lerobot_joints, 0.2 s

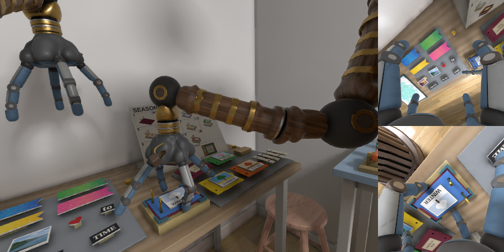R joints -84 26 40 90 -16 -108 43, 430 266 845, 0 3 -100, 100 -3 0, 99, tips 0 -59 179, 146 0 158, 0 59 179, -144 0 159. L joints 69 61 -66 108 66 -116 124, 623 462 1111, 5 -4 -100, 14 -99 4, 195, tips 0 110 179, 110 0 179, 0 -110 179, -110 0 179. Torso joints 438. Base. Camera 32 482 1125, 79 -58 -19, -60 -80 -8
{"right_j1.pos": -83.8, "right_j2.pos": 26.2, "right_j3.pos": 39.8, "right_j4.pos": 89.7, "right_j5.pos": -16.3, "right_j6.pos": -108.2, "right_j7.pos": 43.1, "right_grip.pos": 51, "right_thumb_x.pos": 0.0, "right_thumb_y.pos": -59.4, "right_thumb_z.pos": 179.1, "right_index_x.pos": 145.7, "right_index_y.pos": 0.0, "right_index_z.pos": 157.6, "right_middle_x.pos": 0.0, "right_middle_y.pos": 59.4, "right_middle_z.pos": 179.0, "right_ring_x.pos": -144.0, "right_ring_y.pos": 0.0, "right_ring_z.pos": 159.4, "left_j1.pos": 68.9, "left_j2.pos": 60.6, "left_j3.pos": -66.2, "left_j4.pos": 108.0, "left_j5.pos": 66.3, "left_j6.pos": -115.7, "left_j7.pos": 124.5, "left_grip.pos": 100, "left_thumb_x.pos": 0.0, "left_thumb_y.pos": 109.8, "left_thumb_z.pos": 178.8, "left_index_x.pos": 109.9, "left_index_y.pos": 0.0, "left_index_z.pos": 178.8, "left_middle_x.pos": 0.0, "left_middle_y.pos": -109.9, "left_middle_z.pos": 178.8, "left_ring_x.pos": -109.9, "left_ring_y.pos": 0.0, "left_ring_z.pos": 178.8, "t1.pos": 438.3, "forward.pos": 0.0, "left.pos": 0.0, "turn_left.pos": 0.0}

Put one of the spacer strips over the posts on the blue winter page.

{"right_j1.pos": -82.0, "right_j2.pos": 25.8, "right_j3.pos": 37.3, "right_j4.pos": 90.2, "right_j5.pos": -14.9, "right_j6.pos": -109.0, "right_j7.pos": 43.9, "right_grip.pos": 51, "right_thumb_x.pos": 0.0, "right_thumb_y.pos": -59.4, "right_thumb_z.pos": 178.3, "right_index_x.pos": 145.8, "right_index_y.pos": 0.0, "right_index_z.pos": 158.2, "right_middle_x.pos": 0.0, "right_middle_y.pos": 59.7, "right_middle_z.pos": 178.3, "right_ring_x.pos": -146.5, "right_ring_y.pos": 0.0, "right_ring_z.pos": 157.0, "left_j1.pos": 69.0, "left_j2.pos": 60.5, "left_j3.pos": -66.3, "left_j4.pos": 108.0, "left_j5.pos": 66.3, "left_j6.pos": -115.6, "left_j7.pos": 124.4, "left_grip.pos": 100, "left_thumb_x.pos": 0.0, "left_thumb_y.pos": 109.8, "left_thumb_z.pos": 178.8, "left_index_x.pos": 109.9, "left_index_y.pos": 0.0, "left_index_z.pos": 178.8, "left_middle_x.pos": 0.0, "left_middle_y.pos": -109.9, "left_middle_z.pos": 178.8, "left_ring_x.pos": -109.9, "left_ring_y.pos": 0.0, "left_ring_z.pos": 178.8, "t1.pos": 438.6, "forward.pos": 0.0, "left.pos": -0.1, "turn_left.pos": 0.0}
